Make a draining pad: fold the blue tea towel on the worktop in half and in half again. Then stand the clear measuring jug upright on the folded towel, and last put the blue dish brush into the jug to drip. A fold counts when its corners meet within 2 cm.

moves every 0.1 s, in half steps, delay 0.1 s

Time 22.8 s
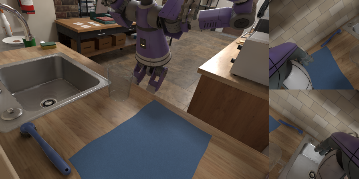C534 R484520446500600500436500423096t515488623i521606624m504606625r487607622e439484508 L552520401500600500564500577096t515512623i521394624m504394625r487393622e624516440

hold
R499506498e495512491 L499506498
R497522497502500499500e488538476 L497520497502500499500e497522493
R497540497e482562465 L497538497e493542488
R494562492505500496500e479576465 L497552497502500499500e492560484
R490576488506500495500e479576471 L500552500e493566485
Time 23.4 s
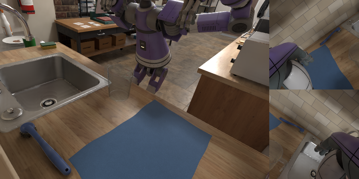C534 R483527445501600501436501423096t515488623i521606624m504606625r487607622e436491504 L551526401501600501564499577096t515512623i521394624m504394625r487393622e623520439

R490572488506500495500e482568478 L501544502e494556489
R491564489506500495500e486562483 L501542502e497552493
R492556491505500496500e489556486 L501538502e496546495
R492560491505500496500e489558486 L501540502e496548495
R494558492505500496500e490556488 L501540502e497546497
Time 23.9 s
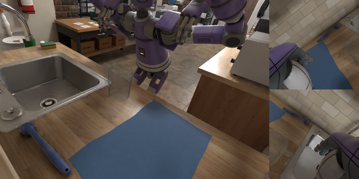C534 R481545442506600507436509424096t515488623i521606624m504606625r487607622e432509498 L551538401501600501564499577096t515512623i521394624m504394625r487393622e622536436

R494558492505500496500e490556488 L501542502e499548498
R495550494505500496500e491552489 L501536502498500501500e498542501
R496532495e497538493 L501522502e499528506
L503508503
hold
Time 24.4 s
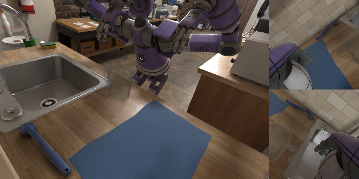C534 R480557441508599510436513424096t515488623i521606624m504606625r487607622e430522495 L551546401500600500564500577096t515512623i521394624m504394625r487393622e621547436

hold
L499502498
hold
R502502499498498501500t500504501i500497501m500496500r500496500 L496504495t500497501i500503501m500504500r500504500
R506504495494494502500t500509501i500491501m500491500r500491500 L487516484500502500500t500496501i500505501m500505500r500505500
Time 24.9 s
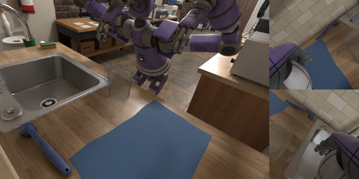C534 R480557441508599510436513424096t515488623i521606624m504606625r487606622e430523495 L552546401500600500564500577096t515512623i521394624m504394625r487393622e621547436

R514508489490486503500t500511501i500489501m500488500r500488500 L476530470500504500500t500495501m500505500r500505500
R522512480484480505500t500513500i500488500m500488500r500488500 L462544453500506500500t500495500i500505500m500505500r500505500
R525514474481476508500t500512500i500489500m500488500r500488500 L451554442500508500500t500493501i500503500m500502500r500504500
R529516472479472509500t500512500i500489500m500488500r500488500 L446562436498508501500t500499500i500501500r500501500
R529516472479472509500t500513500i500489500m500488500r500488500 L444564434498508501500t500499500i500501500m500501500r500501500e478508469
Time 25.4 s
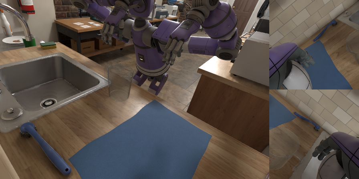C534 R484559436502600498449500414066t515506624i521587626m504588625r488588622e430524494 L543556391500600501568500573087t515503625i521402625m504401625r488402622e618550429

R529516472476472509500t500512500i500489500m500488500r500488500 L443564433498508501500t500501500m500502500e482478484
R527516473476470509500t500504500i500498500m500499500r500495500 L442564431498508501500
R527516473478470508500t500498500i500499500m500499500r500499500 L443562433498510501500
R527516473478472508500t500502500i500496500m500496500r500498500 L442562431498510501500
R527516473478474508500t500509499i500493499m500496499 L446558436498508501500
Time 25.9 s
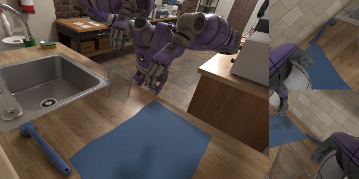C534 R492563428497597478474478406047t515516625i521578626m504578625r488577622e429528491 L528573374500600501574500568086t515504625i521403625m504403625r488402622e612543424

R524514478481476508500t500501500i500499500m500499500r500499500 L453550445497506503500
R519512485485480507500t500502500i500498500m500499500r500499500 L463538458497506503500
R512508490490488503500t501512498i500492499m500495500 L475526472
Rt500501500i500499500m500499500 L489510486
Rt500497500 L496502495
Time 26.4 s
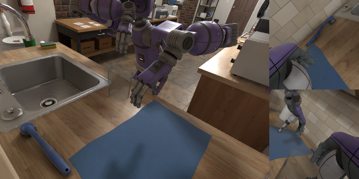C534 R496566423497593464491464407029t516527624i521569625m504572625r488574622e429532489 L519583362500600500577500564086t515504625i521403625m504403625r488402622e601535418

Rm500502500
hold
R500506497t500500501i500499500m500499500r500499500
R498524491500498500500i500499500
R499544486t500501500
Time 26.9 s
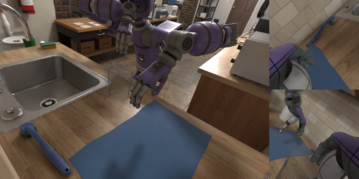C534 R496567422497593464491464407037t515521625i521572625m504573625r488573622e428533489 L519583362499600499577501564086t515504625i521403625m504403625r488402622e600535418

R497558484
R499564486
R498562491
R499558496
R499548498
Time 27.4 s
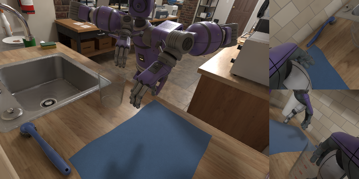C534 R496582419497593464492464407035t515522624i521572625m504573625r488573622e428541485 L519583362499600499577501564086t515504625i521403625m504403625r488402622e600535418

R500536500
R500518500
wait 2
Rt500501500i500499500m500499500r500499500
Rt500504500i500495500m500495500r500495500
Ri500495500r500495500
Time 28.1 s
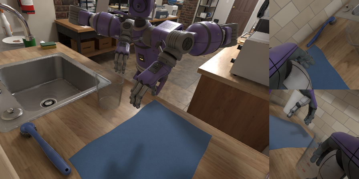C534 R496588419497593464492464407035t515522624i521572625m504572625r488573622e427546484 L519583362499600499577501564086t515504625i521403625m504403625r488402622e600535418

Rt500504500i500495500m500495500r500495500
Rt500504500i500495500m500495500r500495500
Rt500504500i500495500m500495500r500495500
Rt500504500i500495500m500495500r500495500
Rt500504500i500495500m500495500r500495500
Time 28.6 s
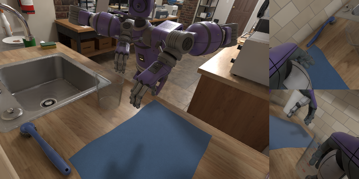C534 R496588419497593464492464407021t515528624i521563626m504564625r488564622e427546484 L519583362499600499577501564086t515504625i521403625m504403625r488402622e600535418

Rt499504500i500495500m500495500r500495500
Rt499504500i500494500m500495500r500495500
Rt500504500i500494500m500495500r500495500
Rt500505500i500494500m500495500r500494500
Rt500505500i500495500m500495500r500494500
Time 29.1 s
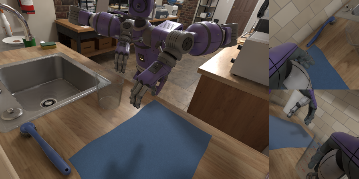C534 R496588419497593464492464407007t515534624i521555626m504556625r488557622e427546484 L519583362499600499577501564086t515504625i521403625m504403625r488402622e600535418

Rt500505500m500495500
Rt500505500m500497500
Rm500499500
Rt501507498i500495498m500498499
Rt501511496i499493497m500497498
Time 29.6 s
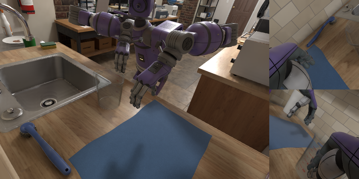C534 R496588419497593464492464407000t515540625i521551626m504551625r488551622e427546484 L519583362499600499577501564086t515504625i521403625m504403625r488402622e600535418

Rt501509497
Rt501503499i499497499m500499500
R500496500t501502499i500498499m500501500r500501500
R499480498t501495500i500504500m500507501r499507500
R498462494t500485500i500514501m500514501r499517501
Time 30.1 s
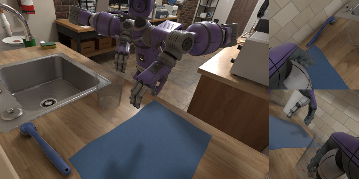C534 R496587419497593464492464407000t515541624i521552626m504550625r488551622e427546484 L519583362499600499577501564086t515504625i521403625m504403625r488402622e600535418

R494444489t500481501i501520500m500517501r500519500
R489440483501502502500t500485500i500516499m500513499
R479446468m500510500r501507499
R472464453
R467486447m500503500
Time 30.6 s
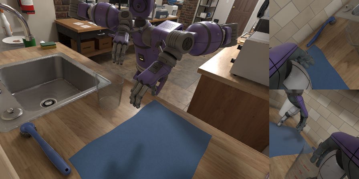C534 R493574414496594465492465407034t515522624i521572625m504571625r488572622e428539486 L519583362499600499577501564086t515504625i521403625m504403625r488402622e600535418

R468498448
R474502459
R482502471
R491502486
hold
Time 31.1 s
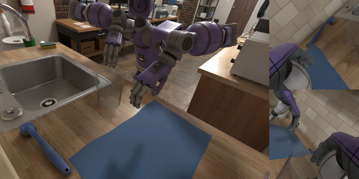C534 R486573403496594465492465407035t515522624i521572625m504572625r488573621e427541486 L519583362499600499577501564086t515504625i521403625m504403625r488402622e600535418

hold
R501518502
R501536502
R500550500499498498500
R500552500
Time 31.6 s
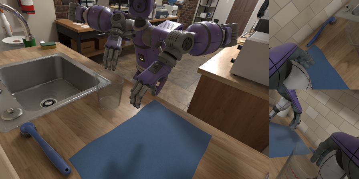C534 R486578403496593465492464407036t515522624i521572625m504572625r488573621e427543485 L519583362499600499577501564086t515504625i521403625m504403625r488402622e600535418

R500548500
R503538500
R503522500
R500508500
hold
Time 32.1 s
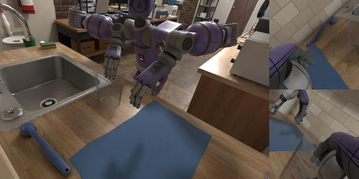C534 R487588403497593464492464407036t515522624i521572625m504572625r488573621e426550484 L519583362499600499577501564086t515504625i521403625m504403625r488402622e600535418

hold
Rt500503500i500499500m500498500r500497500
Rt500505500i500497500m500495500r500495500
hold
Rt500504500i500497500m500495500r500495500
Rt500503500i500497500m500495500r500495500
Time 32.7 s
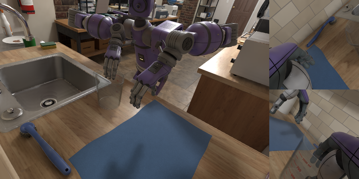C534 R486588403497593464492464407027t515526624i521569625m504568625r488568621e426550484 L519583362499600499577501564086t515504625i521403625m504403625r488402622e600535418

Rt500503500i500497500m500495500r500495500
Rt500503500i500497500m500495500r500495500
Rt500503500i500497500m500495500r500495500
Rt500503500i500497500m500495500r500495500
Rt500504500i500497500m500495500r500495500
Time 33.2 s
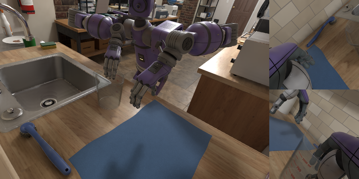C534 R486588403497593464492464407017t515530624i521565625m504560625r488560622e426550484 L519583362499600499577501564086t515504625i521403625m504403625r488402622e600535418

Rt500504500i500497500m500495500r500495500
Rt500504500i500497500m500495500r499500500
Rt500504500i500496500m500495500r500501500
Rt499499500m500496500
Ri500496500
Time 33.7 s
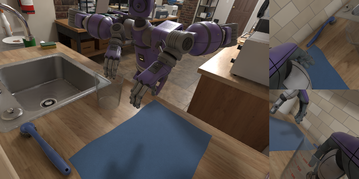C534 R486588403497593464492464407005t515535624i521560625m504552625r487558622e426550484 L519583362499600499577501564086t515504625i521403625m504403625r488402622e600535418

Ri500496501
Ri500496500
Ri500495500
Rt501504499i500497499m500498499r500499499
Rt501512496i500494497m500496498r500498499
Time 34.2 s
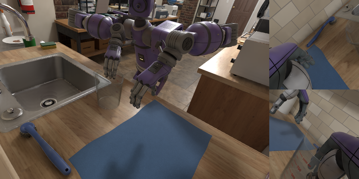C534 R486588403497593464492464407004t515533624i521554626m504551626r488558622e426550484 L519583362499600499577501564086t515504625i521403625m504403625r488402622e600535418

Rt502519493i499491496m501494497r500497499
Rt502520493i499491496m501494497
Rt502518493
R500496500i500490496m500493497r500498499 L500502500
R499478498t501517494 L497512497
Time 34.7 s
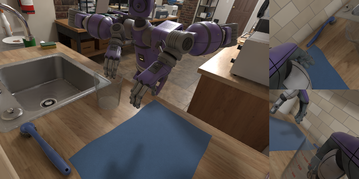C534 R486588403497593464492464407000t516538623i520552624m504550625r488556621e426550484 L519583362499600499577501564086t515504625i521403625m504403625r488402622e600535418

R492458493 L494526492
R470446478498504501500 L489542486
R447446460498508501500 L483552483
R427464446500510500500 L482560481
R416484437500510500500 L483562483
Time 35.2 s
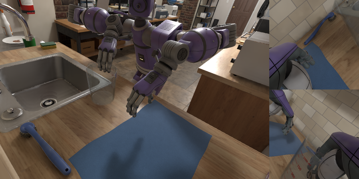C534 R479577397495593464489464407000t516538624i522552625m503549625r487556621e425545486 L516593359499600499577501564086t515504625i521403625m504403625r488402622e597535415

R411498435497510500500 L490552488500500500500
R409500435497512500500 L494544492
R411500435498512501500 L496536495
R416502437498510501500 L497532497
R427514446498508501500 L499532498
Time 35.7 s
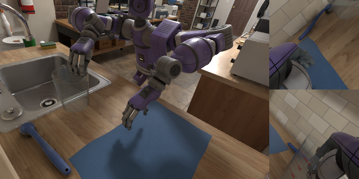C534 R456576380492593465480464409000t516538624i522552625m503549625r487555621e426547485 L514605356499600500577501564086t515504625i521403625m504403625r488402622e593537412

R444528460498508501500 L499532498
R470536476 L500530500
R490536490 L500524500
R499524498 L501514502
hold
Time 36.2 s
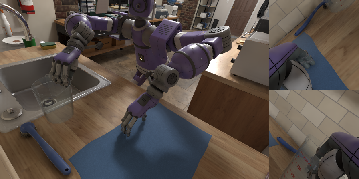C534 R446584372491593465476464410000t516538624i522552625m503549625r487555621e428552482 L513612356499600500577501564086t515504625i521403625m504403625r488402622e591538410

hold
Rt499517493i498489495m501493496
hold
R500502500
R500508500
R500510500
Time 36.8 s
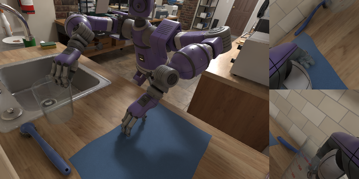C534 R446585373491593465476464410000t515538623i519552625m503549625r487555621e427553482 L513613356499600499577501564086t515504625i521403625m504403625r488402622e591538410

R500510500
R500510500
R500510500
R498510501
R498510501500500497500
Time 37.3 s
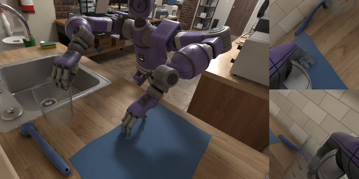C534 R446588372491593465476464410000t515538623i519552625m503549625r487555620e427555482 L513612356499600499577501564086t515504625i521403625m504403625r488402622e591538410

hold
R500498500500500500500r500500501
hold
hold
Rr500498499
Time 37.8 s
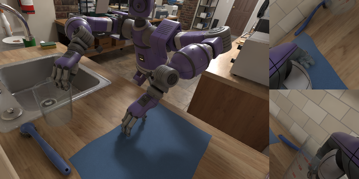C534 R446588373491593465476464410000t515538623i519552625m503549625r487555621e427555482 L513613356499600500577501564086t515504625i521403625m504403625r488402622e591538410

R500500500
hold
L500502500
L500504500
L500506500
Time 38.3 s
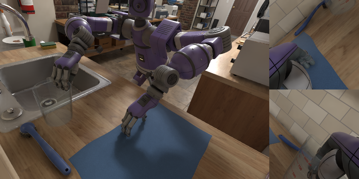C534 R446588373491593465476464410000t515538623i519552625m503549625r487554621e427555482 L513613356499600499577501564086t515504625i521403625m504403625r488402622e591538410

L500508500
L500510500
L500510500t500499500
Rt499516494
L503510500t500498500m500499500
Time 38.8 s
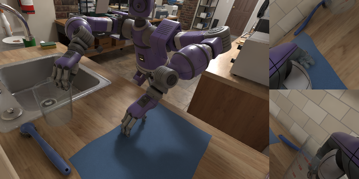C534 R446588373491593465476464410000t515538623i519552625m503549625r487554621e427555482 L513613356499600499577501564087t515505624i521403625m504404625r488402622e590539410

hold
Lt500497500
Lm500499501
Rt499509497i500494498m501496498r500499500 L498510504
Rt500501500i500499500m500499500r500499500 L492510512500498500500t500497501
R499500498t500499500i500501500m500501500r500501500 L485510517502496499500t501496501m501498501
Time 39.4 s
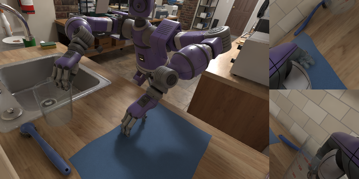C534 R446588373491593465476464410000t515537624i519552625m504549625r487554621e427555482 L513613356499600499577502564087t514505624i521403625m503403625r488402622e590539410

R499500498502500499500t500499500i500502500m500502500r500502500 L482510522503496500500
R499500498t500498499m500502499r500503500 L480510524503496500500
Rt500498500i500503500m500503500r500503500 L480510526502496499500t504498501
Rt500492500i500508500m500511500r500508500 L480510526502494499500m502501500
R500498500t500487500i501514500m500512499r500513500 L480510524t505499501
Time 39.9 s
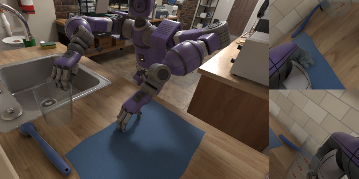C534 R446588373492593465476464410005t515534624i519556625m503553625r487558621e427555482 L508613362499600499574501567086t512503624i521403625m503401626r488402622e587535410

R500492500t500484500i501517500m500515499 L480510524503496500500t506499501
R499482498t500490500m500514500r500511500 L480510524501494502500m501502500
R499468498t500496500 L480510526501494502500t506498500
R500454500t500500501m501505501 L480510526m500501500
R501446502 L480510524500496500500t506498500
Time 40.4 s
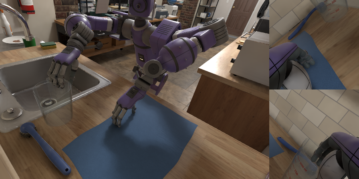C534 R446583373492593465476464410040t515519624i520574625m503574625r487574621e427553482 L503613368499600499571501570086t514504624i521403625m505403625r488402622e583532409

R503444503 L480510524500494500500
R506448513504504499500 L479510525501494502500t505498501
R512460531510510497500 L480510524501494502500
R518470545515512496500 L480510524t505498501
R520478550517514496500 L480510524500494500500
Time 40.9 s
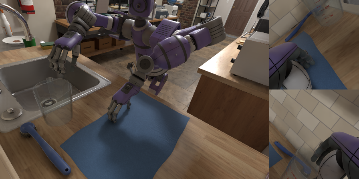C534 R448570377491595470472469409040t515519625i520574625m504575625r487575621e429545482 L497613373499600499568501573086t515504624i521403625m504402625r488402622e579530408

R518488545516512495500 L480510524m500501501
R514494533512510496500 L484510521501496502500
R509498521509506498500 L489510514501496502500
R503500507
R500500500 L498512504
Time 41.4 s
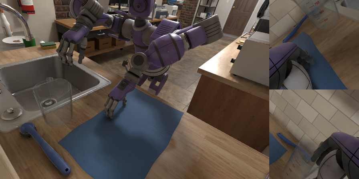C534 R452568387492598481463479409040t515519625i520574625m504575625r487575621e429539485 L493613377499600499566501575086t516504624i521403625m504402625r488402622e575530407

hold
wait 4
R497502497
Lm501501500
Lt504498501
hold
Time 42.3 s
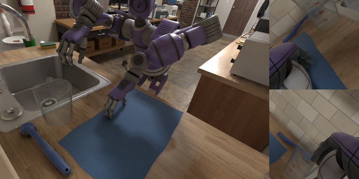C534 R451568387492598481463480409040t515519625i520574625m504575625r487575621e429539484 L493613378499600499566501575086t515504624i521403625m504402625r488402622e575530407

R502500499t500498500i501502501m500501500r500501500 L501508502t504498500
R513504497502502499500t500493500i501507501m500507500r500507500 L506494498t504498500m501501500
R529510492503506497500t500488500i500512500m500512500r500512500 L512474493
R550516488507510497500t500484500i500515500m500516500r500516500 L530454476t499500500
R565522485509512495500t500483500i500516500m500516500r500516500 L548446461500498500500t497502500m499500500
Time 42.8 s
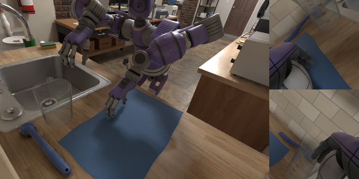C534 R455569386493598483460482410058t515510625i521584626m504584626r487584621e431539483 L495610377499600500566501575084t519502625i521403625m505403625r488402622e577529408

R574532484511512494500 L564458446500496500500t497502500m499499500
R576544479511512494500 L574476435500494500500t498501500
R569552477510510497500 L577492430500492500500
R565560476509510495500 L580494427
R558564476507506497500 L578494431500494497500
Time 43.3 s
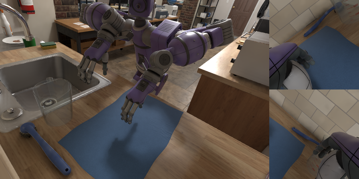C534 R474580381496600493451492413086t515496625i521597626m504597626r487598621e446541471 L513602361499600500562501578086t515504625i521403625m504403625r488402622e591532413

R551568477506504498500 L578494434500494497500
R545568479505502496500 L575494434500494500500
R538560480505502496500 L569496439500494500500
R529546484503502497500 L555496453
R521532491 L538496467499496498500
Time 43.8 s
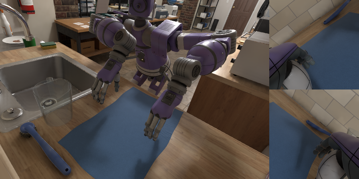C534 R487596376499600499448499415086t515496625i521597626m504597626r487598621e459549463 L532601344499600500558500581086t515504625i521403625m504403625r488402622e600541415

R509514495 L519498482
hold
R500502500
hold
L500502500
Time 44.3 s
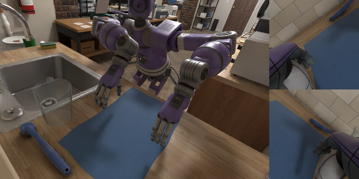C534 R488599375499600499447499415086t515496625i521597626m504597626r487598621e463552462 L536600341499600500557500582086t515504625i521403625m504403625r488402622e601542415

R500514500 L499514498
R499532498 L499530496
R499548498e496530498 L498542491
R499554498e496544495 L498548491497502500500
R499548498e497540497 L498544494
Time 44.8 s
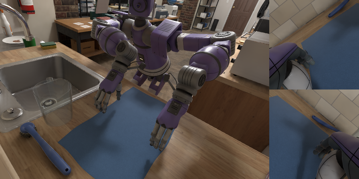C534 R488606375499600499447499415086t515496625i521597626m504597626r487598621e462555462 L536607340500600500557500582086t515504625i521403625m504403625r488402622e600543414

R499538498 L500536500
R500518500500500500500 L500514500
hold
L500500500
hold
hold
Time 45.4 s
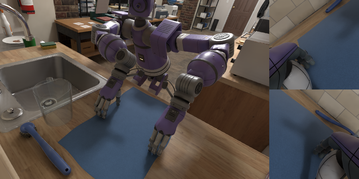C534 R488613375500600499447499415086t515496625i521597626m504597626r487598621e462561461 L536613339500600499558501582086t515504625i521403625m504403625r488402622e599545412

hold
hold
R500498500
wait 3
R500502500 L500502500
R500506500 L500506500
R500510500 L500510500
R500512500 L500512500
